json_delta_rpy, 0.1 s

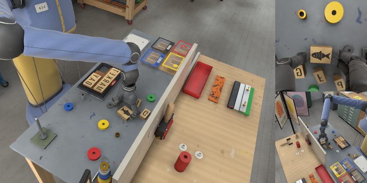R 811 -151 31, -1 0 -100, -99 14 1, 65, tips 0 -45 176, 15 42 178, -15 42 178. Base. Camera 1172 -743 938, -32 60 -73, 82 56 11

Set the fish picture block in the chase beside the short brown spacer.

{"arm": {"position": {"x": -0.6, "y": 0.4, "z": 7.0}, "rotation": {"roll": 0.1, "pitch": -0.3, "yaw": -0.3}, "grip": 0.32, "index": {"index_x": 0.0, "index_y": -1.0, "index_z": -0.2}}}
